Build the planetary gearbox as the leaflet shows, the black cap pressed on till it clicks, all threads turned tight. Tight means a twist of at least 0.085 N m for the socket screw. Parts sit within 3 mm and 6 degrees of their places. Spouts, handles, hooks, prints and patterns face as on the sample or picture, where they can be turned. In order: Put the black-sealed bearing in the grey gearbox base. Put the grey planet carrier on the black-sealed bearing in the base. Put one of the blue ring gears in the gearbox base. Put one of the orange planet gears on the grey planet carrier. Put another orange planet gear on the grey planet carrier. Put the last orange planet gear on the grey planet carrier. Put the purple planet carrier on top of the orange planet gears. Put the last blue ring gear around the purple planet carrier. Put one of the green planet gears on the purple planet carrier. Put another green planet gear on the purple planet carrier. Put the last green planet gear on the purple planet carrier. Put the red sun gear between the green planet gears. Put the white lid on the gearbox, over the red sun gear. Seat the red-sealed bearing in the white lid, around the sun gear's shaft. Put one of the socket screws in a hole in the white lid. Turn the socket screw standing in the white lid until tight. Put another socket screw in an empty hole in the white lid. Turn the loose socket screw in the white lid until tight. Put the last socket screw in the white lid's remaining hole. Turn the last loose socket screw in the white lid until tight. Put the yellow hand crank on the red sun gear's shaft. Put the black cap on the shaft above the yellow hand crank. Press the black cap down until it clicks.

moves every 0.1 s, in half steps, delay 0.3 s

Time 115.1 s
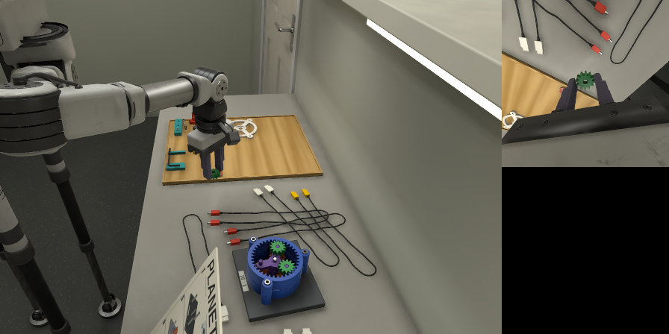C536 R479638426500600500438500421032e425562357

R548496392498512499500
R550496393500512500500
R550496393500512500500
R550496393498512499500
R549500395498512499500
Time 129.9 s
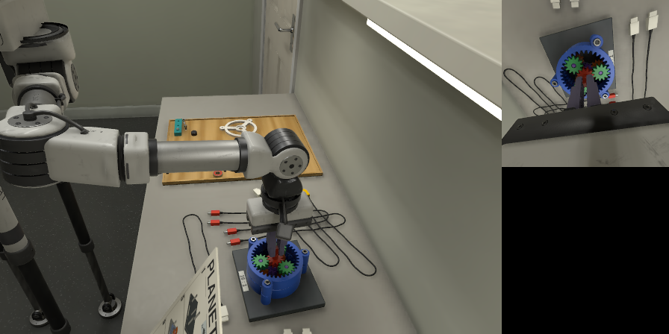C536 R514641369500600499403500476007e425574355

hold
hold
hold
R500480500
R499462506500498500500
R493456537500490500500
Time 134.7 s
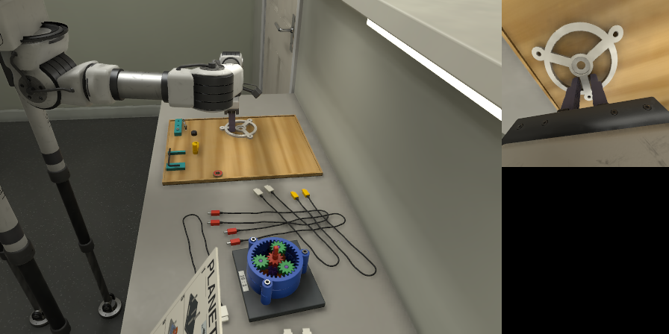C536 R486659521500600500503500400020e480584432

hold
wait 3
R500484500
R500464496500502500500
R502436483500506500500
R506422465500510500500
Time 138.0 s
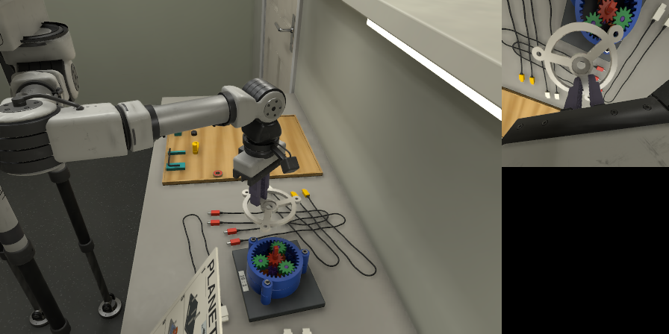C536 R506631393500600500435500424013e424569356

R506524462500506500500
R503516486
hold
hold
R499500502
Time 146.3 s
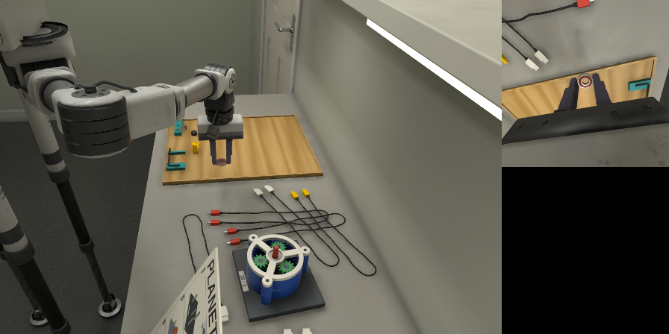C536 R483642445500600500401500488027e441568365

R541484397498502499500
R543484398498502499500e464506482
R543484398e471508486
R540486399500502500500
R541484397498504499500
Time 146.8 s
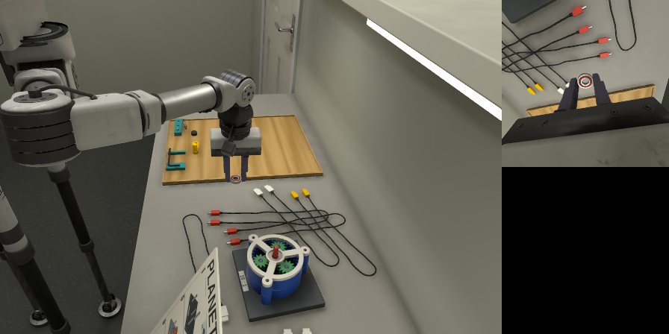C536 R493637419500600500401500489027e428567357

R540484399
R543484398
R542488400500502500500
R539496405
R534504414
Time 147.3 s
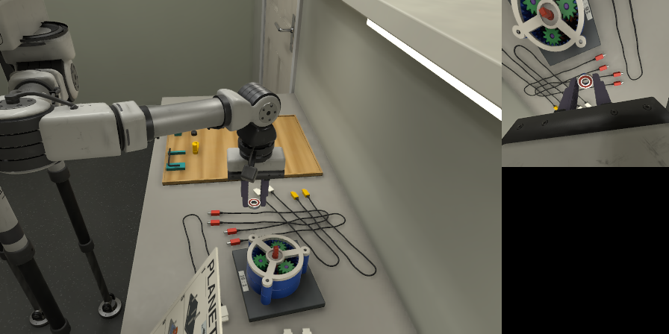C536 R504632393500600500400500492027e422568355

R525516441498502499500
R514522469
R505516489
hold
hold
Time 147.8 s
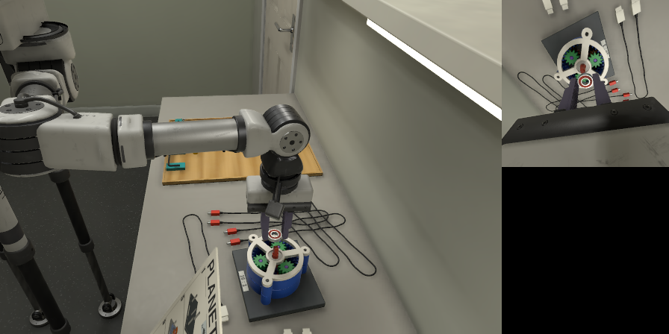C536 R514632370500600500400500493027e424569356

hold
R500502500
R500506500
R499510502
R499510502
R500508500
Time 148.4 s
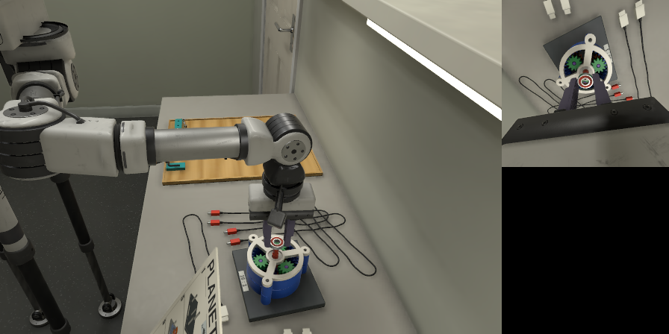C536 R514634369500600500400500493027e425571356

R500508500
R500506500
hold
hold
R500514500
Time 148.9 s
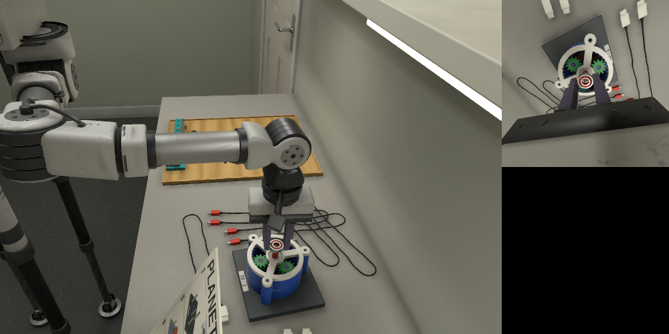C536 R514636369500600500400500493027e425572355

R500528500
R500532500
R500526500
R500522500
R500524500
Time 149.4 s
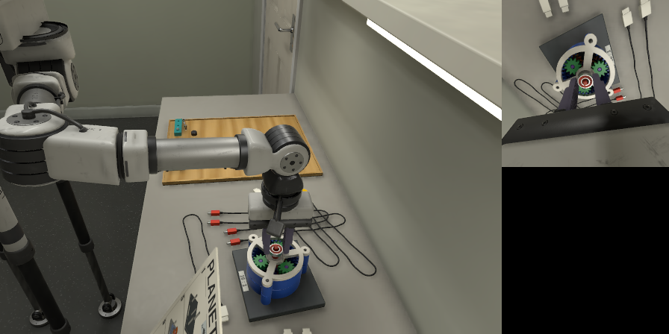C536 R514640369500600500400500493027e425573355

R500524500
R500526500
hold
R500528500
hold
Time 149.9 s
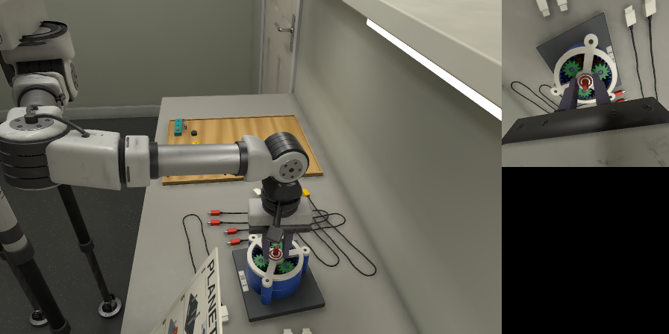C536 R514643369500600500400500493027e425575355

hold
R500530500
hold
R500532500
hold
hold
R500516500
R500504500500500500510
R500500500500500500507
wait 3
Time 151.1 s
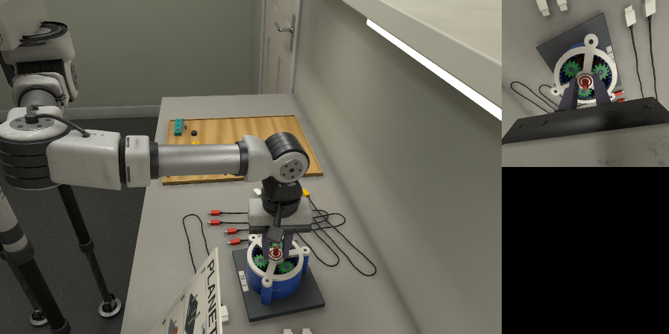C536 R514643369500600500400500493027e425575355

hold
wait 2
R500492500
R499486502500500500481
R499488502
R500496500
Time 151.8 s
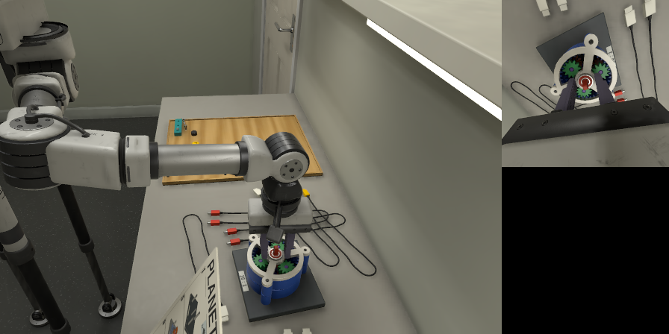C536 R514643369500600500400500493034e425574355

hold
hold
hold
hold
R500508500
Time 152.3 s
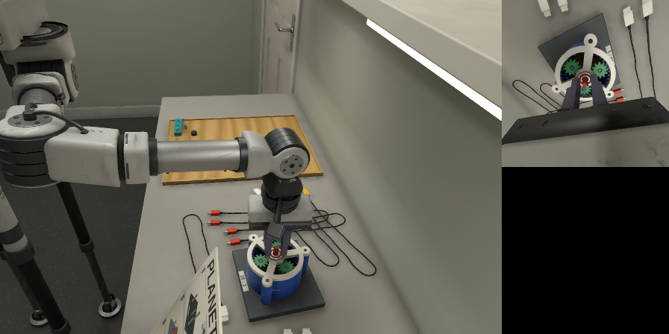C536 R514641369500600500400500493015e425573355

R500514500
R500518500
R500522500
R500528500
R500534500
R500536500
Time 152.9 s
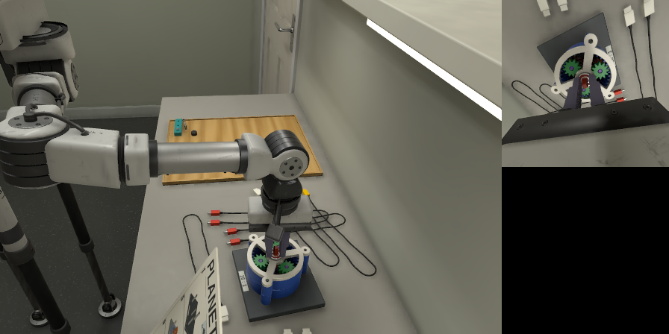C536 R514642369500600500400500493015e425574355

hold
hold
R500518500
R500504500
R500500500
hold
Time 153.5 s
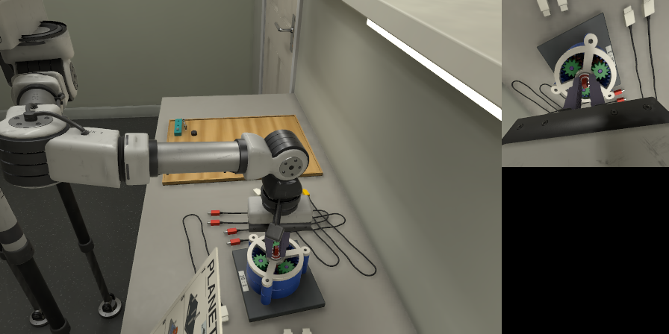C536 R514642369500600499400500493015e426574355

hold
R500478500e500496500
R497458505500498500500
R482452536500492500500
R464464571500486500500
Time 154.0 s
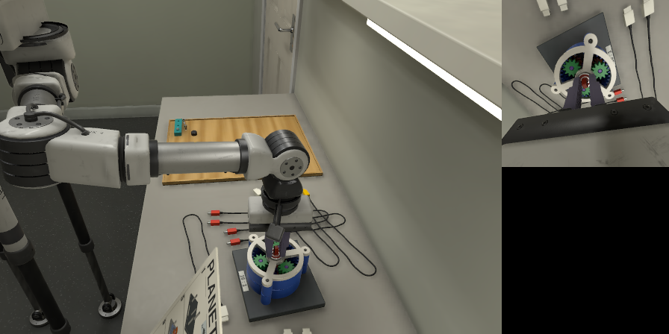C536 R514642369500600500400500493015e425574355

R451482596500480500500
R448498604500476500504
R446508607500476500500
R446510607502476501500
R446510607502476501500
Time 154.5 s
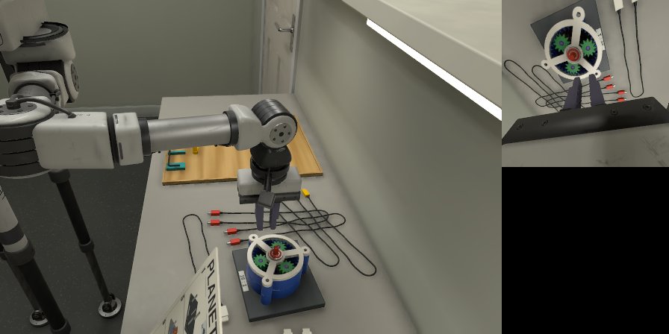C536 R508633381500600499401500484015e421569354

R446510607501476503500e517502506
R446512607499476502500e525506508
R448512608500476500500
R446510607502476501500
R445510609502476501500
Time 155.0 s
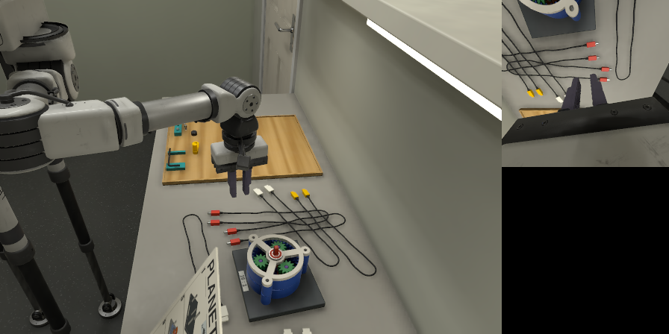C536 R494635408500600499407500464019e421567355

R446510607502476501500
R446510607500474500500
R446510607500476500500
R445510609502476501500
R446510607502476501500e582512564
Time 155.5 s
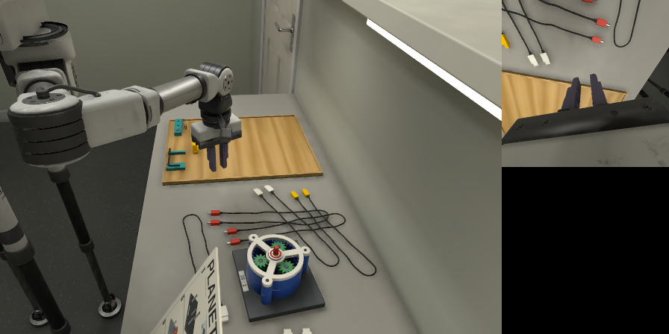C536 R479638436500600499417500444019e432567360

R446510607502476501500
R446510607500476500500
R445510609500476500500
R445510609502476501500
R446510607502476501500
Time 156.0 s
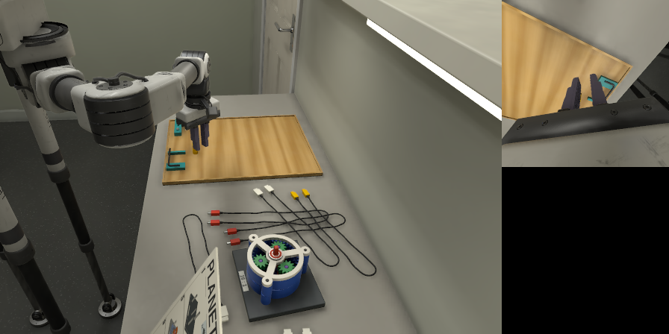C536 R465640463500600499431500428019e453568375

R446510607500476500500
R446512607500476500500
R448516604502476501500
R451520592502478501500e528526617
R465524565500486500500
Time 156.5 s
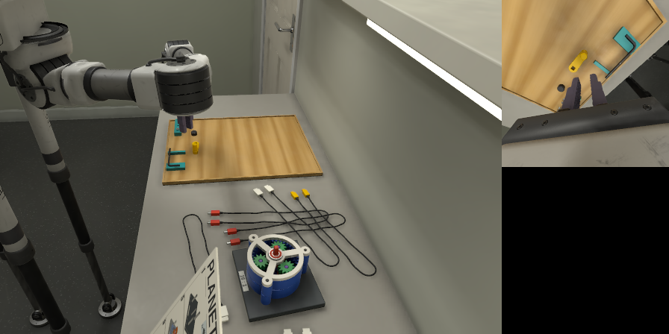C536 R451643491501600499448500415019e473569405

R481524537500494500500
R494516517
R498506504
hold
hold
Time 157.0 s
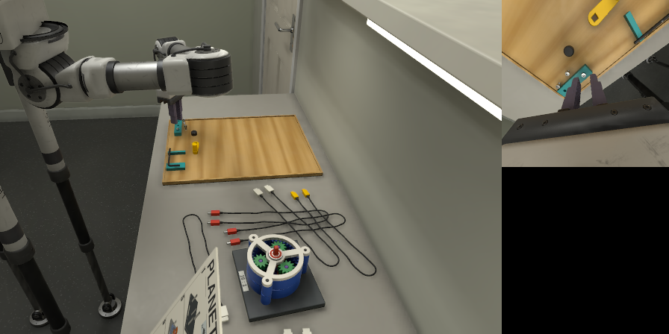C536 R441648511500600499462499408019e479574431

R500520500
R500540500
R500540500
R502528501
hold
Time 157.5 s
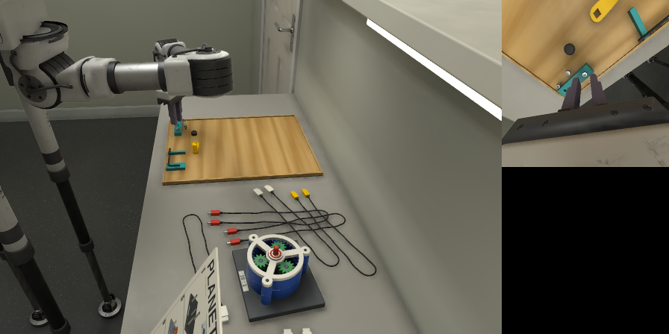C536 R441650511501600499462500408019e480575431

R500504500
hold
R500500500500500500494
hold
hold
hold
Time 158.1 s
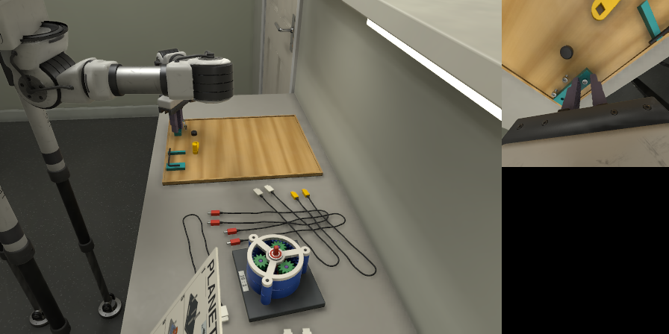C536 R441656511500600499462500408019e480579432

R500500500500500500495
hold
R500500500500500500497
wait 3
R500482500
R502462496
R507436481500502500500
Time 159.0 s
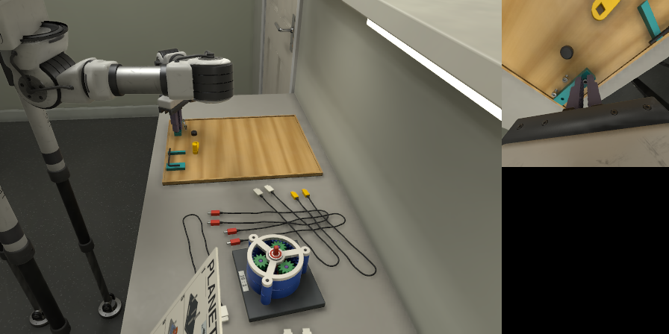C536 R441656511500600499462500408009e480579432

R517422462500504500500
R530432432500506500500
R540456408500508500500
R544476395500508500500
R547486394500508500500e447498366
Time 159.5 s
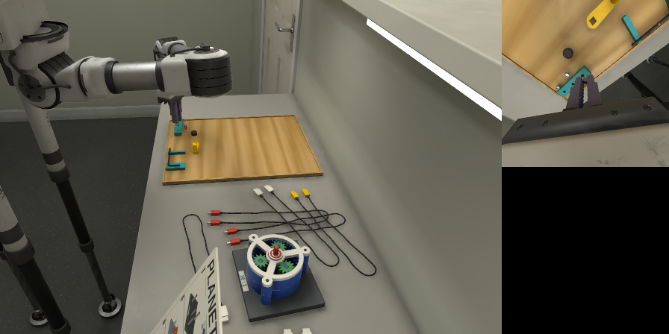C536 R442645508500600500460500408009e479572426

R548492392500508500500
R546492391500508500500
R546492391498508499500
R546490391497508501500
R548490392499508502500
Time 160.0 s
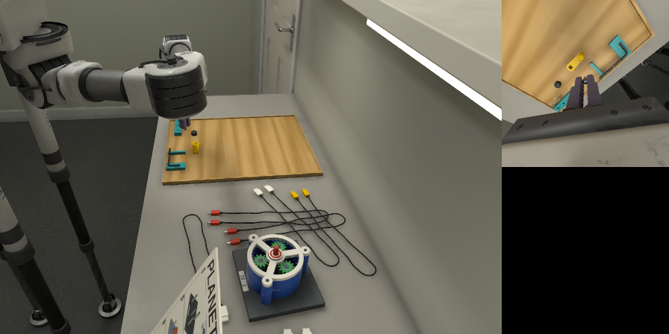C536 R454638482501600500454500411009e467568393

R549490390500508500500e404510415
R548492392498508499500
R548492392498508499500
R546492391498508499500
R546492391500510500500
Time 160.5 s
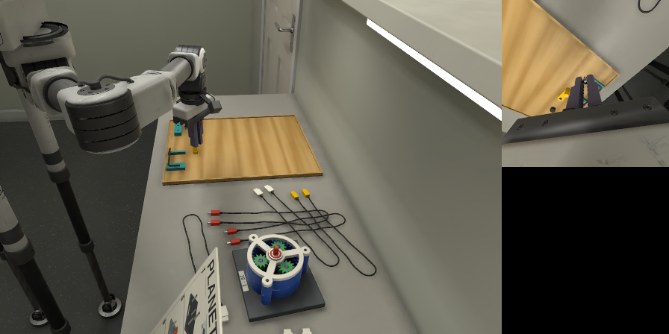C536 R466635454500600500448500415009e443568367

R546490391500510500500
R548490392498508499500
R548490392498508499500
R546492391498508499500e462506487
R546492391500508500500e468512488
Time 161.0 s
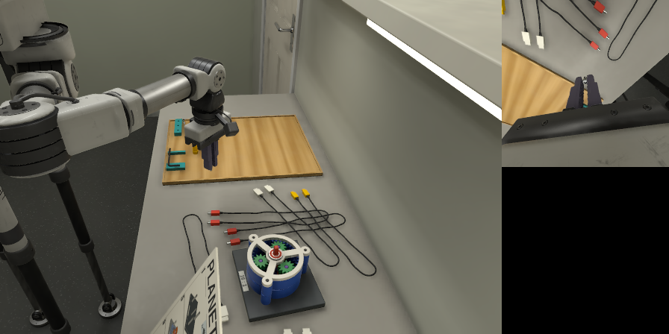C536 R478633426500600500441500419009e422569355

R547492394498508499500
R547490394498508499500
R545490393498508499500
R546490391500508500500
R546492391500508500500
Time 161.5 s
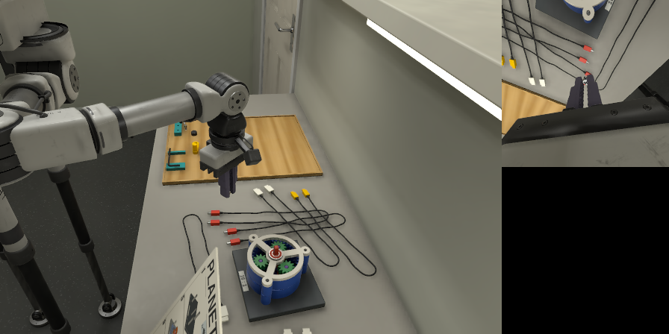C536 R490631399500600500436500423009e413571351

R547494394498508499500
R546498396498508499500
R543514401498508499500
R537532413
R523548449498502499500
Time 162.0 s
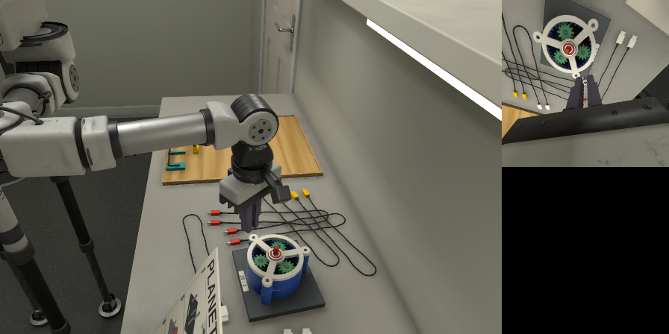C536 R502628371500600500431500428009e414571352

R509550482
R504534502
hold
hold
hold
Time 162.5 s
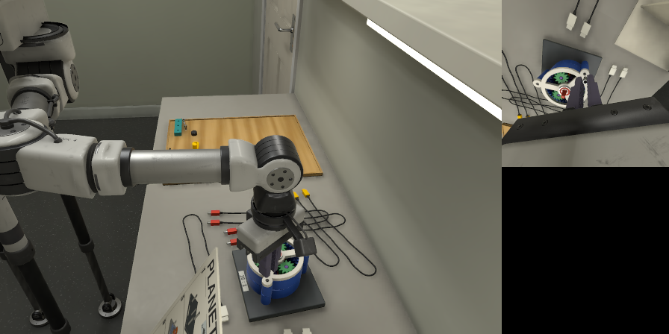C536 R510636353500600500428500431009e419576353

hold
R500502500
R500506500
R499510502
R499510502
R500510500
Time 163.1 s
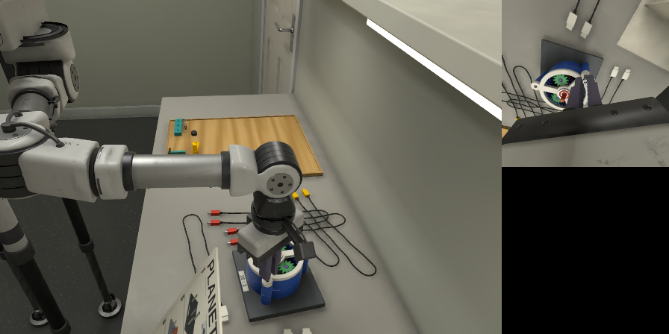C536 R510638354500600499428500431009e419576353

R500510500
R500510500
R500508500
R500506500
hold
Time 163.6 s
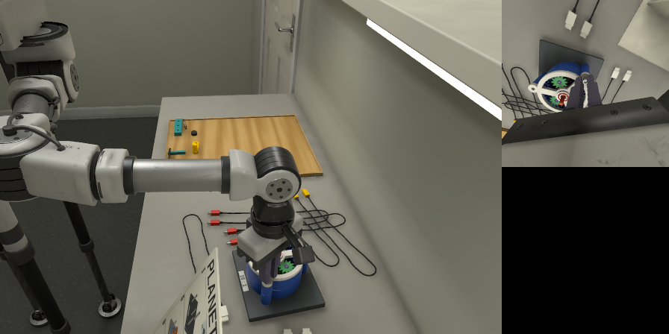C536 R510640354500600499428500431009e419578353

hold
R500500500500534500500
R500500500500568500500
R501500498500586500500e502502501
R501500498500588500500
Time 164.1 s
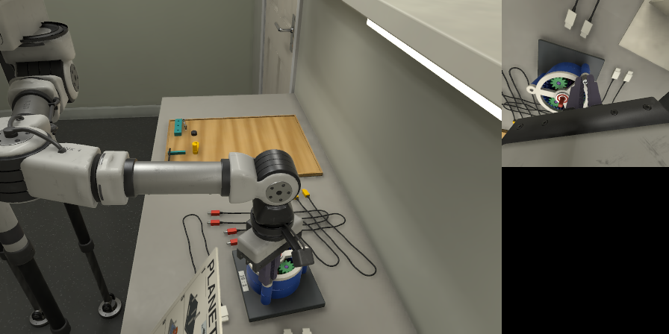C536 R510641354500600499428500431009e419578353

R501500498501588498500
R500500500499574497506
R500500500498506499500
R500500500499438502500
R501500498499422502500
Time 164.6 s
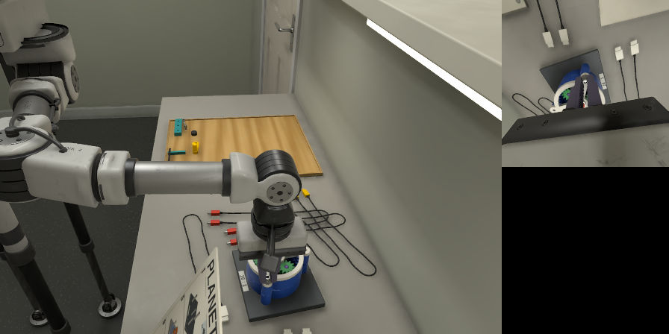C536 R510642354500600499400500493009e419578353

R500500500500442500500
R500500500500458500500
R500500500500462500500
R500500500500462500500
R500500500500456500500
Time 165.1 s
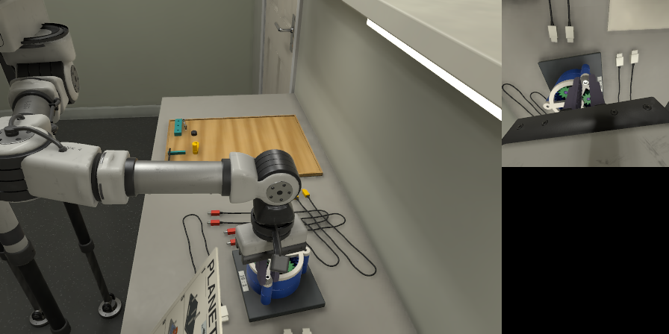C536 R510642354500600499406500465015e419578353

R500500500500430500500
R500502500499402502500
R500502500499386502500
R500500500499384502500
R500500500500384500500
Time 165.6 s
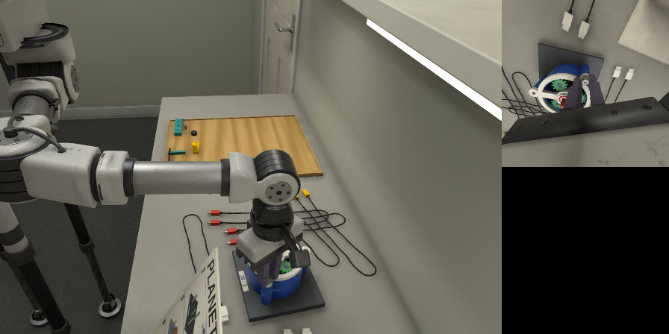C536 R510641354501600499429500429015e419578353

R500500500500382500500
R500500500499382502500e498512499
R500500500499382502500
R502500501499384502500
R500502500499384502500
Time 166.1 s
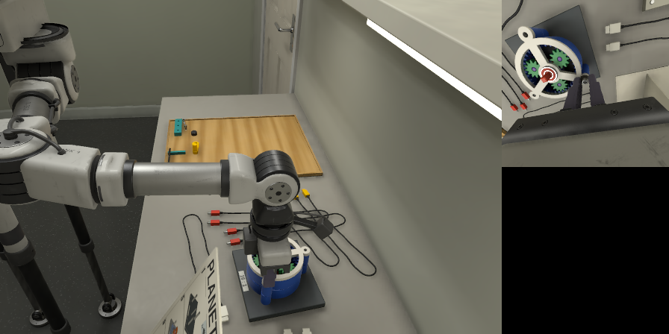C536 R510642354501600499523499403015e419579353

R500500500499382502500
R500500500501382503500
R500498500502382501500
R500500500500382500500
R500500500500384500500
